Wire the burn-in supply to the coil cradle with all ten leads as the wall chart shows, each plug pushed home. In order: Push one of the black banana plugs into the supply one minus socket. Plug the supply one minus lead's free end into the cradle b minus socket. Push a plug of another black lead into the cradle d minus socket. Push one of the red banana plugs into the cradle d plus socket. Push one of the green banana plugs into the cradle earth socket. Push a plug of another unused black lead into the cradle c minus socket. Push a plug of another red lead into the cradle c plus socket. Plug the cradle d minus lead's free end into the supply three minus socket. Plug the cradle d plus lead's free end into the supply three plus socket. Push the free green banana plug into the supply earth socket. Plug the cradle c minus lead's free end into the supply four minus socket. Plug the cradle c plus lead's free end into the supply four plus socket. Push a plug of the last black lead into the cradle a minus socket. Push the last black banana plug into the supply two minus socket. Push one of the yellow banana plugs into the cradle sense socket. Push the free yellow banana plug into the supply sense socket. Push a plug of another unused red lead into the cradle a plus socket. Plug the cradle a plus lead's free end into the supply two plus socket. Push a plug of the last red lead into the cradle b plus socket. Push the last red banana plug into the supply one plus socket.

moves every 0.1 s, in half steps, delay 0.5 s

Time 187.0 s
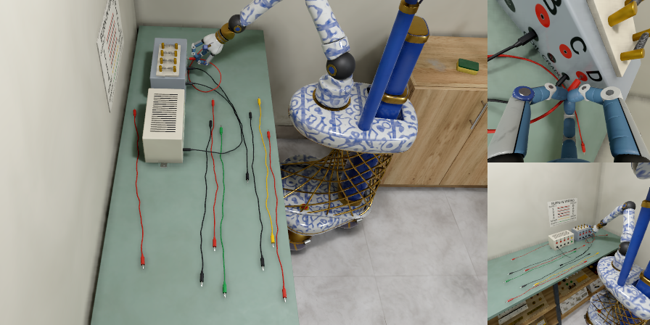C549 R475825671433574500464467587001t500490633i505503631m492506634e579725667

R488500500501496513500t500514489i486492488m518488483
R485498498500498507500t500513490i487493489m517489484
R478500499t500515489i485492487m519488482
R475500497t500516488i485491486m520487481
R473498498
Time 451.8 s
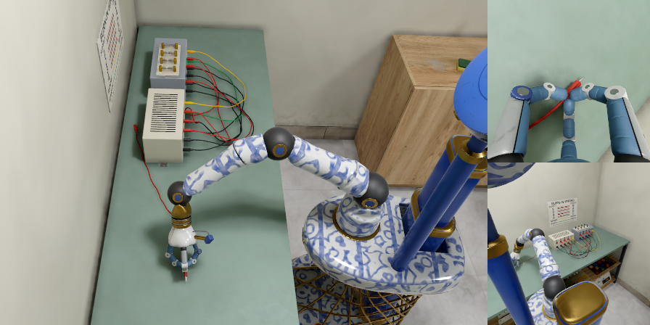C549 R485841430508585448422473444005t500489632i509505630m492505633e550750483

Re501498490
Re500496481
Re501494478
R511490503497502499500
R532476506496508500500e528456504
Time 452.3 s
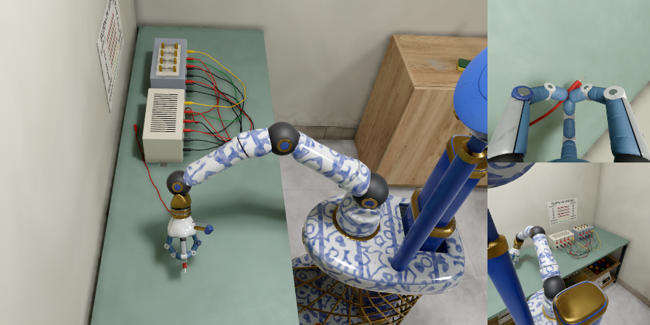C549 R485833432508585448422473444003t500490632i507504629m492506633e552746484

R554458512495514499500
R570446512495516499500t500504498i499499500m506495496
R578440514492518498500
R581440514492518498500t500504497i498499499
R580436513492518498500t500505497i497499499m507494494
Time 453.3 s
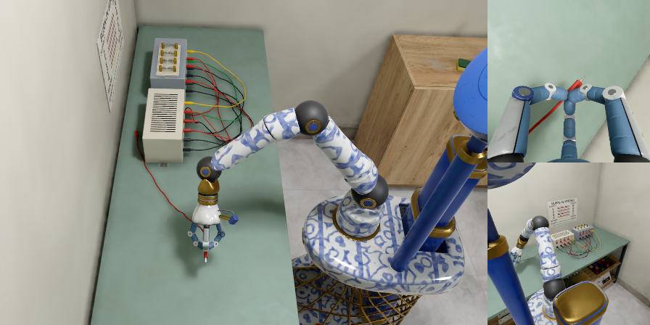C549 R504819435500581442414470459002t500490632i507503629m492506633e571723485

R533414504489514502500
R525414503488512500500
R518412503487512501500
R514412501488512503500
R513412499488512503500
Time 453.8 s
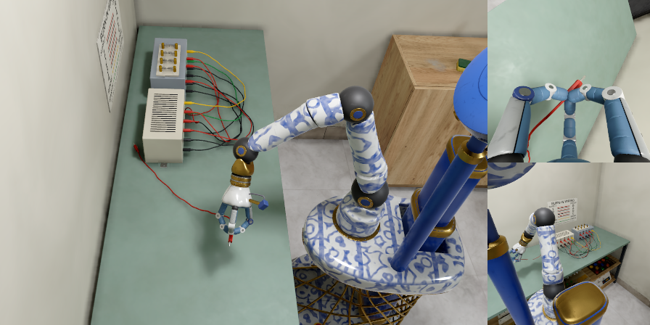C549 R521799438488577437408467478002t500491633i506503630m493506634e597708483

R512410500486512504500
R511410503486514504500
R513412502486514504500
R512412500489512504500
R512412500489512504500
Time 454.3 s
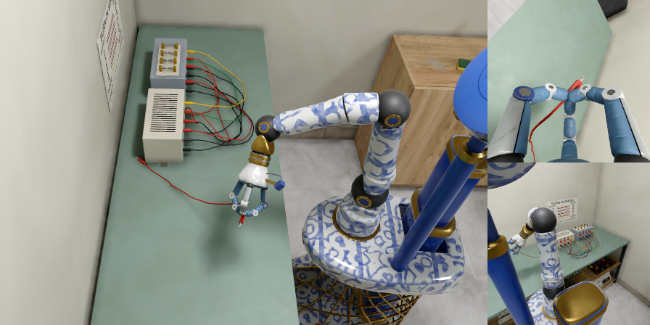C549 R528774439477569432407463495002t500491633i506503630m493506634e620703473

R512412500487514506500
R513412502488514507500
R513412502488512507500
R512412500488512507500e528506476
R512418500490512506500
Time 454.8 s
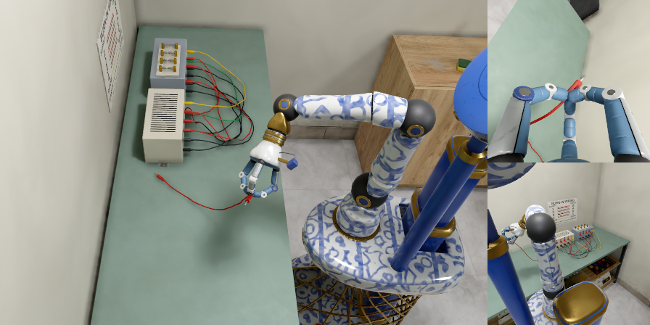C549 R531750439465560428409460511002t500491633i506503630m493506634e633703466

R511432498491512505500
R507452500493508504500
R503478501t500504497i499499499m506494495
R500494500
hold
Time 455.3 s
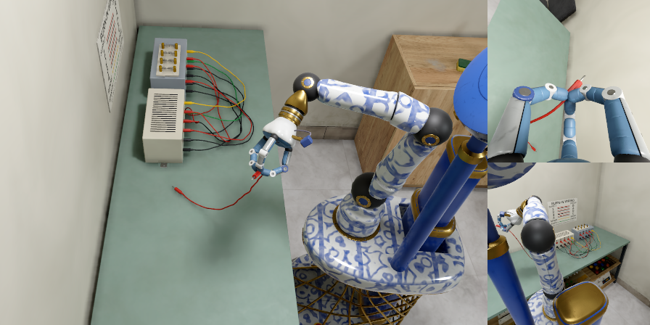C549 R534728439454551428413457525002t500491633i506503630m493506634e640705462

hold
hold
R495526510507506496500
R489556521513512490500
R487580529517518485500
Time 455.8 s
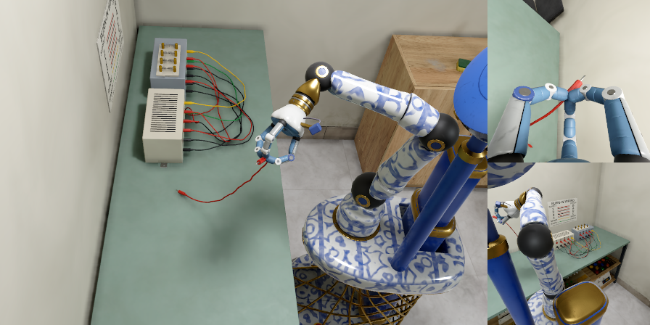C549 R535718439448547428416456532002t500490633i506503630m493506634e643706459

R484596535521522480500t500505497i497499499m507494494e502500499
R483602538523524479500t500506496m508493493e497498502
R482604539523524479500i496498498e490498499
R482604539518524480500e482498497
R482606539516524481500
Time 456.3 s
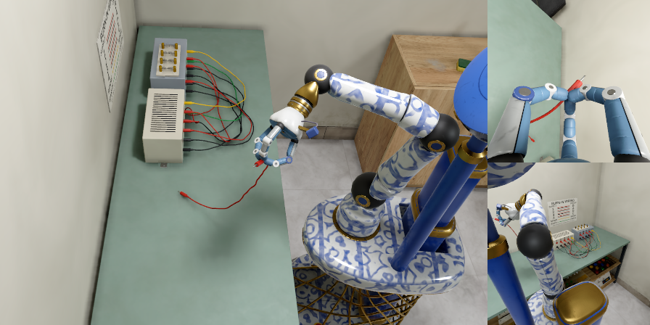C549 R534724441447551433416457534002t500490633i506503630m493506634e643706459

R482606539515524482500
R482606539511526484500
R482606539509526488500
R483604541508524490500
R483606541507524491500
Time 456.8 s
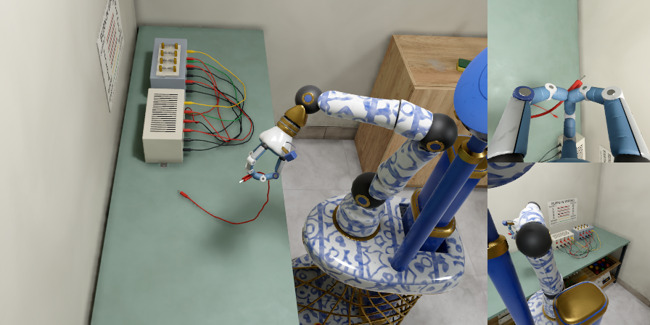C549 R529751452446571454417465544001t500491633i506503630m493506634e641706459

R483606541503526493500
R483606541503524498500
R483604541503524501500
R478600546499524503500
R475592555499524505500
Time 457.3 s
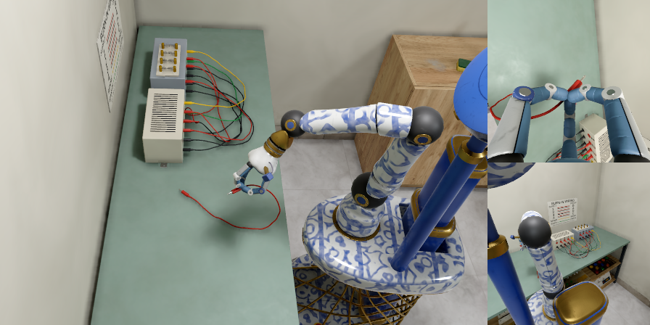C549 R524779463448581472424471558001t500491633i506503630m493506634e632704463

R475568559500522504500e438518579
R478544557502518503500e461522598
R479528555500514504500e481534628
R475516555499514505500e495540627
R471504557500514507500t500504497i499500499m506494495e500536593
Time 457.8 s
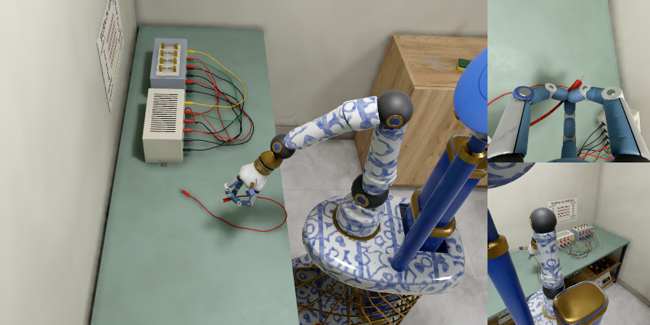C549 R519807474445582484437472573001t500491633i506503630m493506634e615703477

R479500543501510506500t500505497i498499499m507494495e500522551
R489500521m508494494e499510522
Rm507494495e500504507
hold
hold
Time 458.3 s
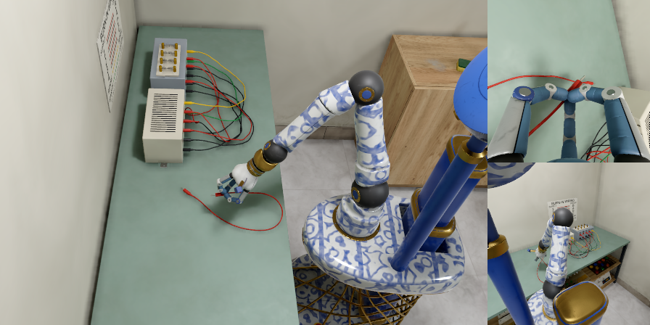C549 R512820489441580493450471582001t500491633i506503630m493506634e605710504

Ri498499499
B500497500
B501493500
B501487500
B501481500
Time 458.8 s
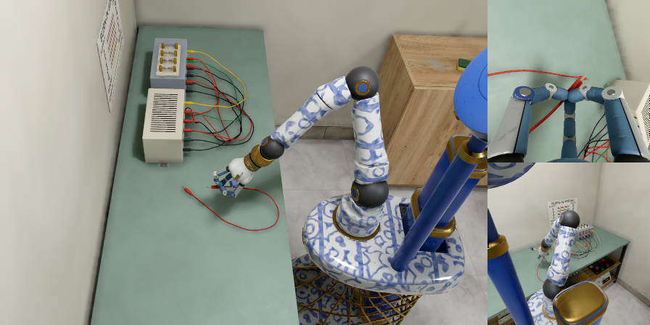C549 R509820495438579496455469584001t500491633i506503630m493506634e605713511

R501498502 B502475500
B503470500
B503466500
B503461500
B504456499
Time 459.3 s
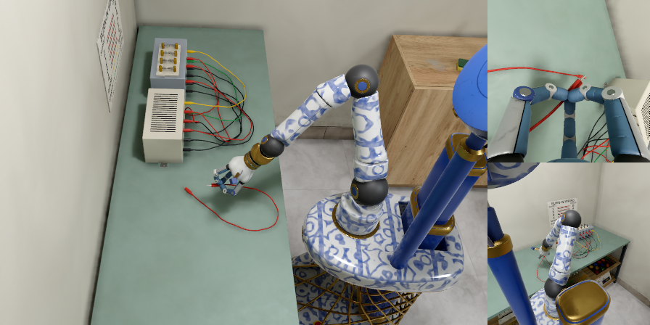C549 R509820498438579496455469584001t500491633i506503630m493506634e604713514

B504452499
B504448500
B505445500
B505442500
B505440500
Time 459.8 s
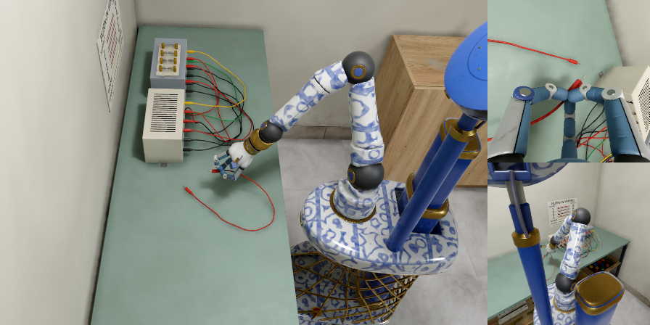C549 R509820514438579496455469584001t500491633i506503630m493506634e604713530

B505438500
B505437499
B505436499
B506435500
B506435500
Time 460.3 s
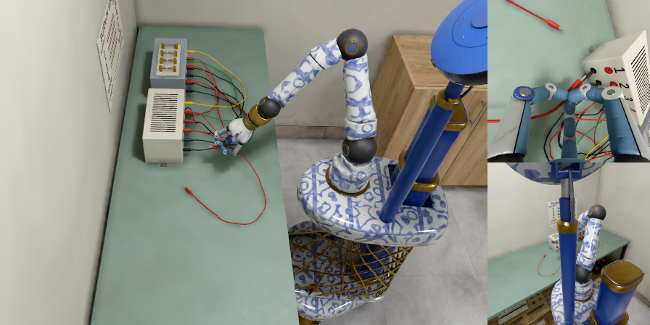C549 R508820543438579496455469584001t500491633i506503630m493506634e603713558

B505436500
B505438500
B505439499
B505441499
B505444500
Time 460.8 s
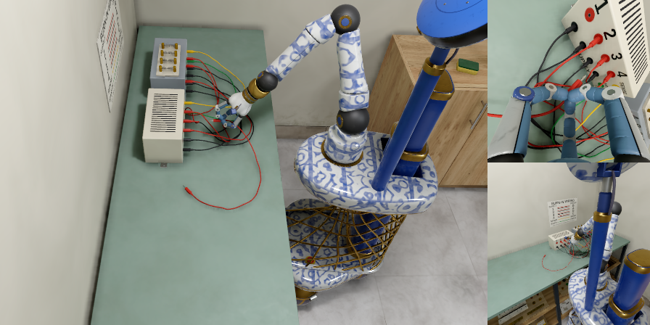C549 R507820577438579496455469584001t500491633i506503630m493506634e602713592

B504447500
B504450500
B504454500
B504459500
B503464499
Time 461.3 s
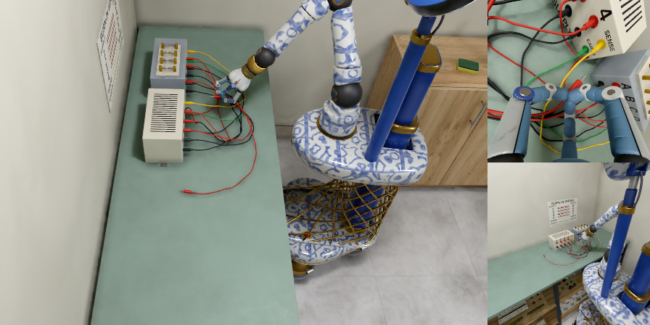C549 R505820611438579496455469584001t500491633i506503630m493506634e601713625

B502468499
B502473500
B502479500
B502485500
B501490500
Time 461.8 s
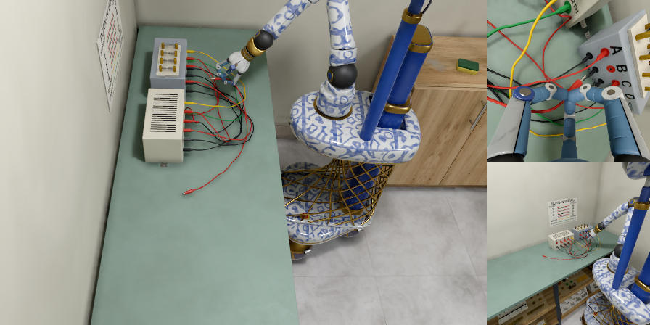C549 R504820636438579496455469584001t500491633i506503630m493506634e600713651

hold
hold
hold
hold
hold
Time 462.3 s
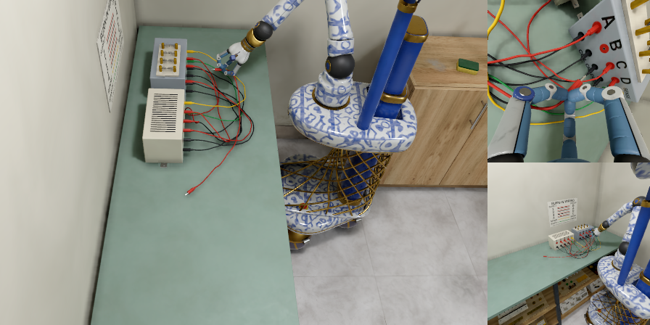C549 R504820650438579496455469584001t500491633i506503630m493506634e599713664

hold
R479500492
R457502484
R438506479
R429508480
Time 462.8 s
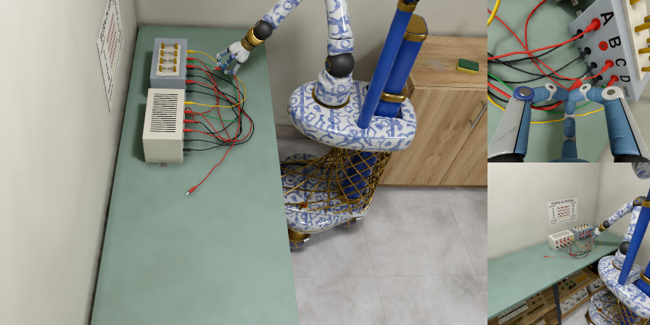C549 R504820651438579496455469584001t500491633i506503630m493506634e599713665

R433512482t500506496i496498498m508493493e441530510
R442516488m509493493e450534518
R450518495e457534519
R459516494t500507496e464530514
R477510497i496498497e479516508
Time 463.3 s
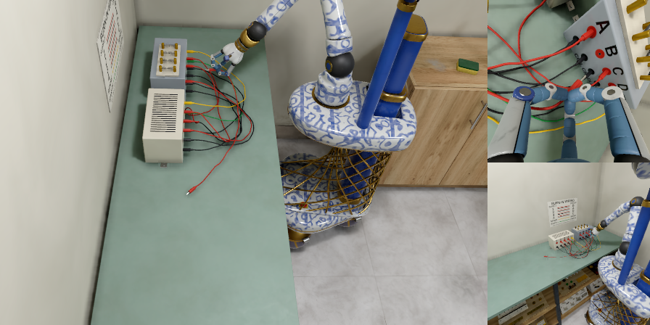C549 R496821648438579496455469584001t500491633i506503630m493506634e592715664

Rt500506496i497499498m508493493e494506501
R498498501m507493494
Rm507494494
R500498500
hold
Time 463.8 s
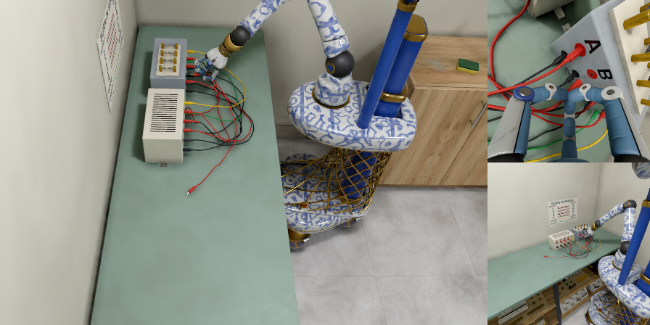C549 R481825645439579496455469584001t500491633i506503630m493506634e579723667

hold
R500498500
hold
hold
hold
R493500509501504497500
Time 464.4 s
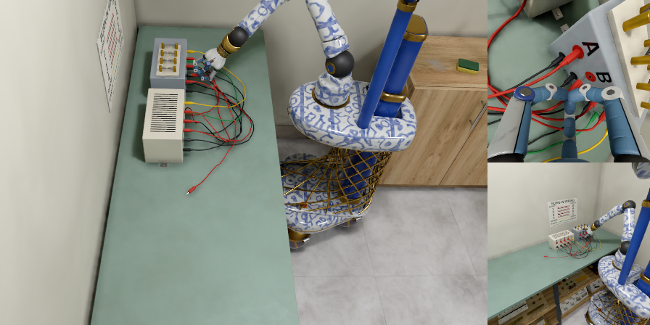C549 R481826645438579496455469584001t500491633i506503630m493506634e578724667

R487500513500508496500
R484500508500506496500
R485500502
R491500501
hold
hold
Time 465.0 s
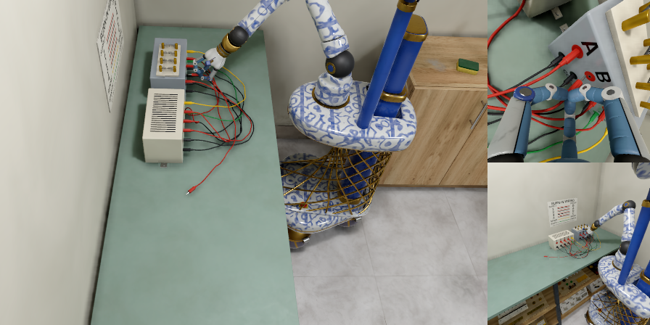C549 R480826645439579497456469584001t500491633i506503630m493506634e578724667

hold
R498500501500500512500t500506496i496498498m508493493
R501504502501498521500t500509493i492496494m513490489e508508521
R504506500499496526500t500510493
R501502502497496534500t500511492i490495492m515489487
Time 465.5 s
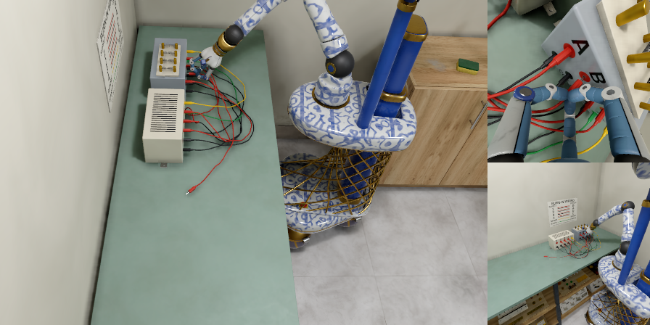C549 R477826646440580499458470586001t500491633i506503630m493506634e576726668

R497496499498494539500t500513490i488494490m517488484
R493494500497494537500t500514489i487493488m519487482
R489496502497496530500t500516488i485492487m520486480
R484498500i485492486
R482500497m521486479
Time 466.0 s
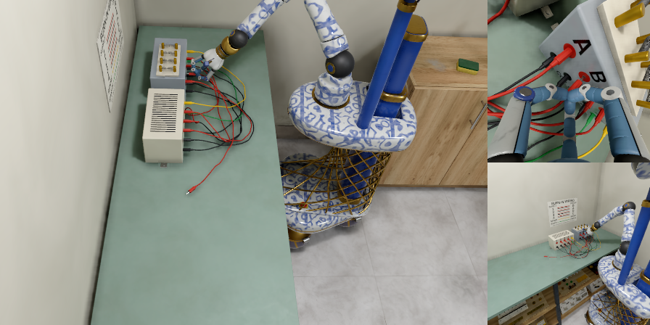C549 R477827647431573498461465585001t500491633i506503630m493506634e577729674

R478498499
R475500501501500502500
hold
hold
hold
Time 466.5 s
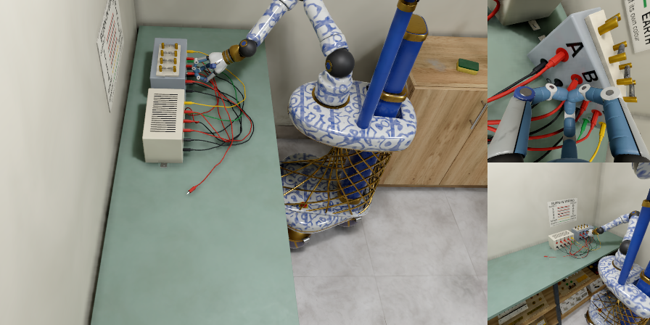C549 R475825646415552494468458585000t500491633i505503630m492506634e581748694

R498500501t500516488i486492487m521487480
R508500502t500508492i493496493m513491487
R511500503t500497497i505503500m499499495
Rt500491499i511507502m491503498
Rt500490500i511507503m490504499
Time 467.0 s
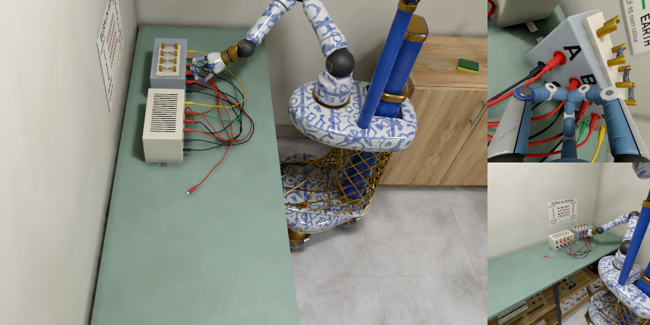C549 R474825646415552494468458585000t500491633i505503630m492506634e580748693

hold
Rt500497501
hold
R500502500t500501500
hold
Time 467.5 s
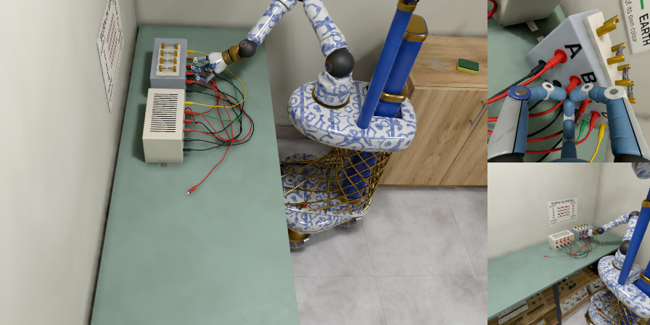C549 R475825646415552494468457585011t500485632i511506631m489507631e581748694

hold
Rm499500501
hold
hold
R517482501499500491500
R534464503500500481500
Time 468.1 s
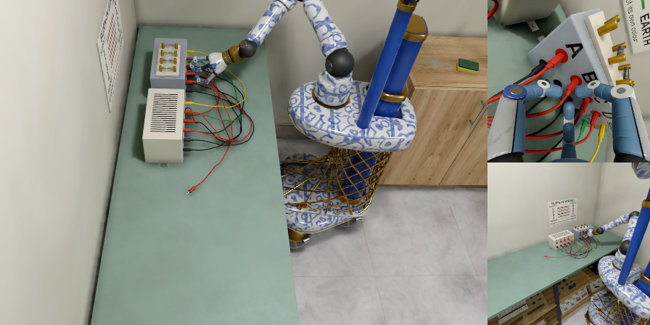C549 R475825646415552494468457584023t500481633i516509633m483510633e581749694

R546454495502500476500m501500500e536382424
R548456487502500473500e535380399
R543470463502494473500
R536484439501488478500
R522494435501488483500
R512498446502490487500
R508500451502492487500e491470419
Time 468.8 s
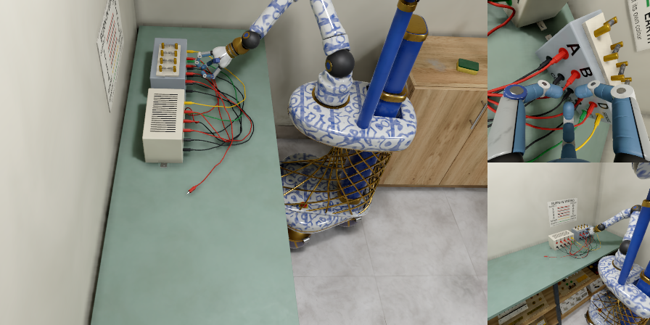C549 R483819646422563494463461584023t500481633i516510633m483510633e586733686

R509504453502492487500e490474410
R503498447503490489500e489484439
R499496433503488489500e481508500
R500502423502486485500
R500504411504484484500
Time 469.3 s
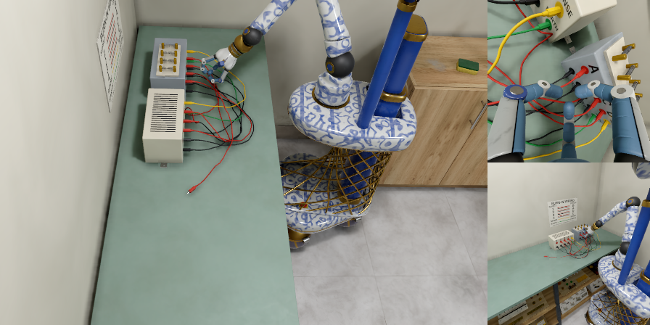C549 R490816632434574489450467580022t500481633i516510633m484510633e588715661

R499502398504482484500
R498502389504480484500
R496502388505480485500
R496502388504480488500
R497502387504480491500
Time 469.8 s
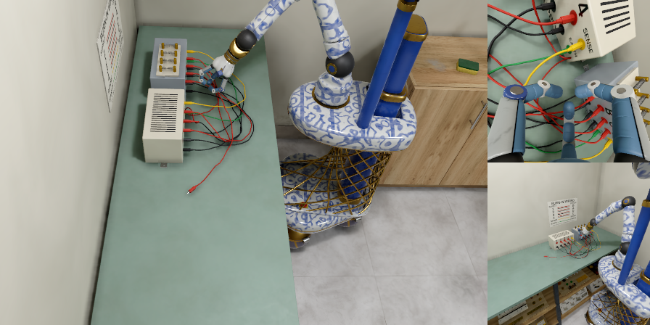C549 R491816615445582485438471573022t500481633i516510633m484510633e584714653

R498502389501480495500
R497502387500480496500
R497504387501480497500e457534440
R497504390500480500500
R498506389498480504500
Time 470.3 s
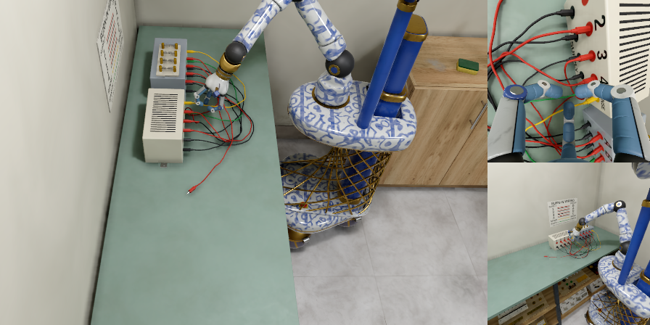C549 R490817585459589481423477559022t500481633i516510633m484510633e568724651

R500510391496480505500
R499522393494480506500
R500534395492480507500
R500546400492480510500
R502556406492480510500
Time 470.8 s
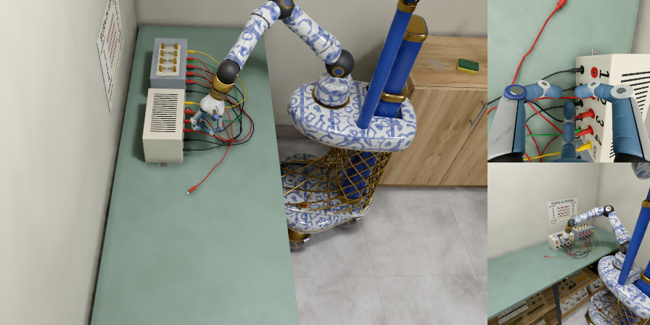C549 R490819552467591474412479542022t500481633i516510633m484510633e552736633

R503554419491482508500
R502546438492486507500
R501530462494492506500
R500512484
hold
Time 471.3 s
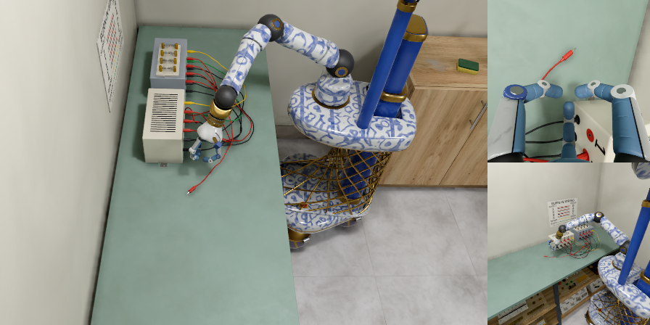C549 R490827527468588465407477528022t500481633i516510633m484510633e546747620

hold
hold
hold
hold
R498498501
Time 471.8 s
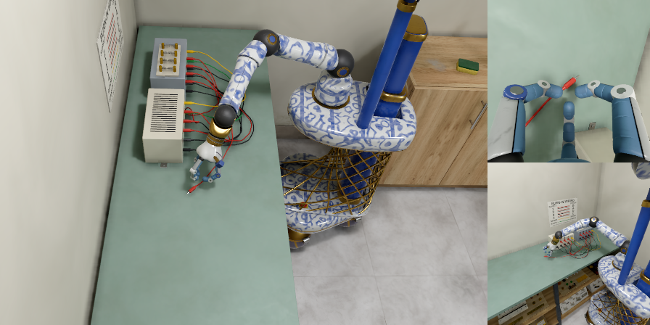C549 R490836515468585459406474521022t500481633i516510633m484510633e543756610

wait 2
R498502501i499500500m501499500
R491522501
R483540499498502501500t500502499i497498498m504498498
R484546496t500502500i498499500m502499500
R488538496t500501499i499499499m501499499
R490532495501502502500t500502499i497498498m503498498
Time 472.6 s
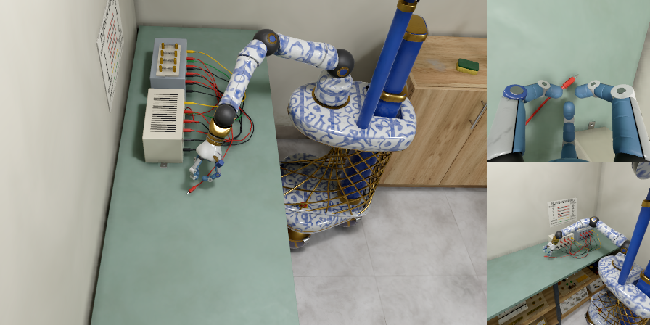C549 R490836515467585459406474521022t500481633i516510633m484510633e543756611

R494526494t500499500i500500501m500499500
R498516497t500501500i498499499m502499499
Rt500502499i497498498m503498498
hold
Rt500502499i497498499m503498499
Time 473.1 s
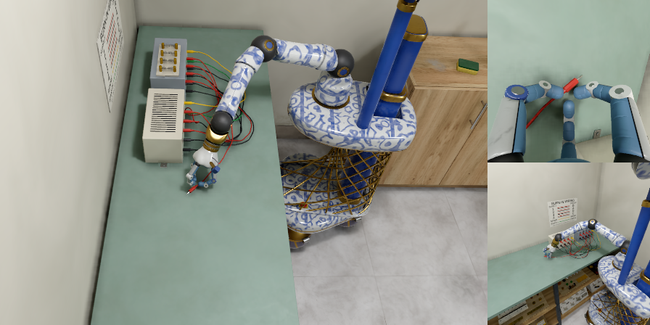C549 R487844514467585458406474522017t500483632i514508632m486508632e541762609

hold
Rt500501500
Rt500502500
Rm501500500
Ri498499500
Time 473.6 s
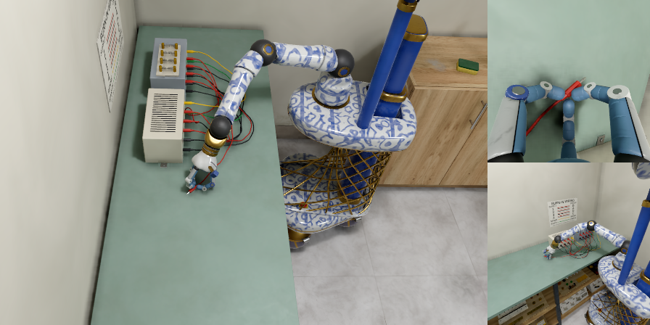C549 R486848513466585459406473522011t500485631i511506630m490506630e541765607

Rm501499500
Rt500502500
R500498500
R500490500m501499499
R501476502t500503499i498499500m503498499
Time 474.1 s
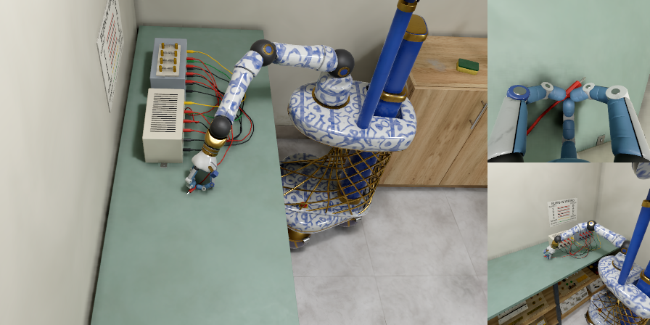C549 R486848513466585459406473522008t500486631i510506630m491505630e541764607

R503460505t500502499m502498499
R507450508i500500501
R508444509
R509442511
R507462508t500502499
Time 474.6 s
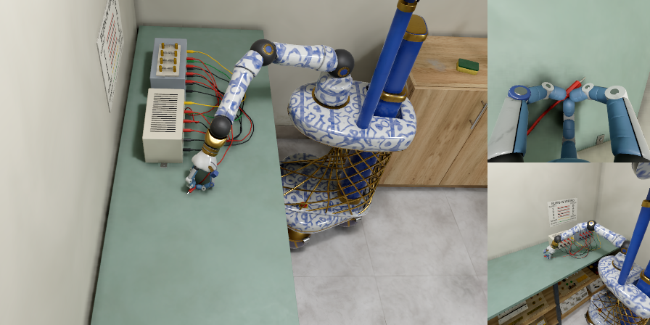C549 R486847513466585459406473522006t500487631i509505630m491505631e541764607

R502486503
hold
Rt500503499i499500500m502497499
Rt500503498i498499499m503497497
Rm504496497
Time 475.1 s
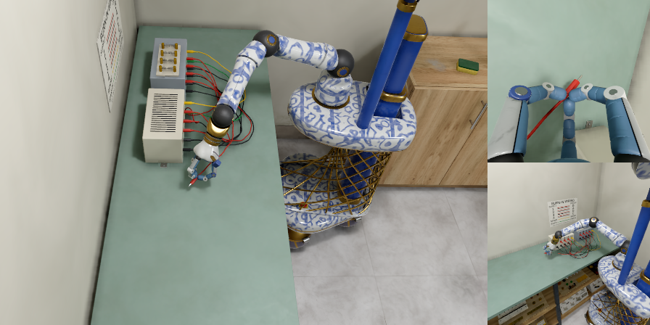C549 R487834515466584459406473523005t500487632i508505630m492506631e543756611

R502500499t500502499i500500501m502497499
Rt500503498m502497498
Ri499500500m503496497
R500500500i500501500
Rm502497497
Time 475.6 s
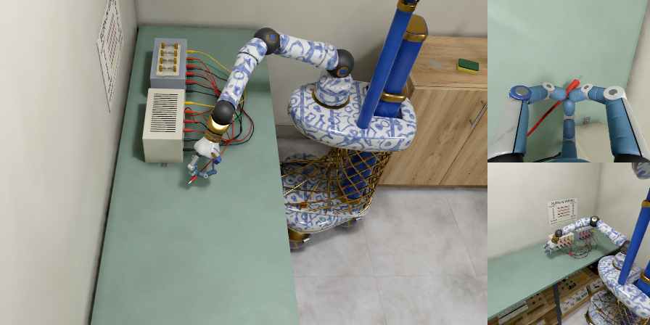C549 R488832516466585459406473522005t500488632i507505630m492506631e543755611

Rm503496497
R509492507498506501500t500504497i499499499
R522480517497520502500t500503498i500499500
R531470528496530505500i499499500e541420499
R537466534494534506500t500504497m504495496e551414492
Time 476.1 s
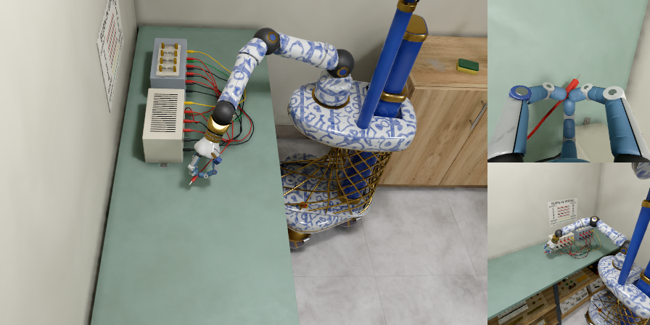C549 R488833516466585459406473522005t500487632i507505631m492506632e543755611

R535468539494536506500t500505497i498499499
R531470544497538507500t500505496i497499498m505494495
R526474547497538507500
R519480551497538507500t500506497i496497497m506496496
R512486556498538508500
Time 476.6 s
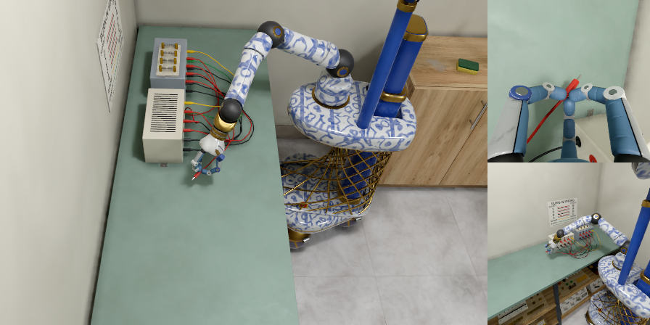C549 R491829519459583462410472534005t500488632i508505631m492506631e548746612

R505492558498538508500
R500496558500538507500
R493500558501540509500
R483508552501532506500
R468516545502516503500
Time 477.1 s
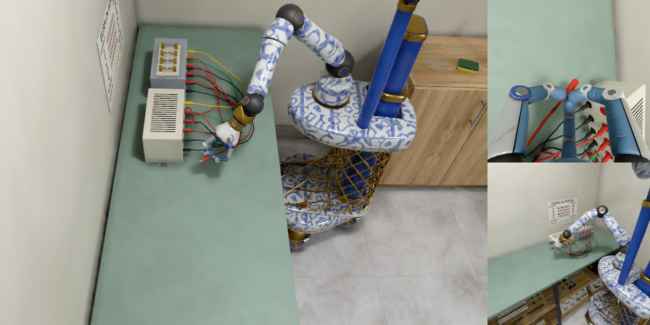C549 R499821531443578474429469563003t500488632i506504630m492506631e562728610

R458522535501506502500t500504498i498499499m505494496
R456524517t500502499i500501501m503496498
R465518505m502496498
R482508501m503496498
Rm502496498
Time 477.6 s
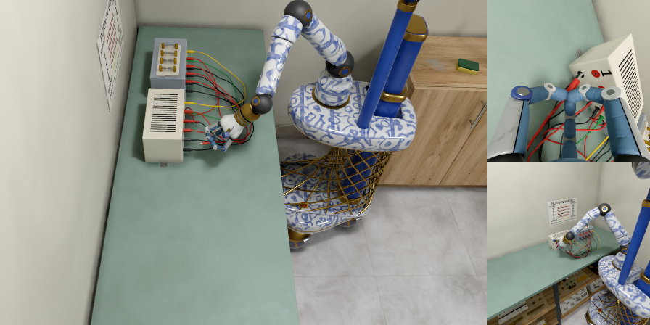C549 R497821546432573493455466583002t500489632i506502629m493507632e567724609

hold
hold
R490500499501512497500
R483498499500524496500
R481498500500522496500
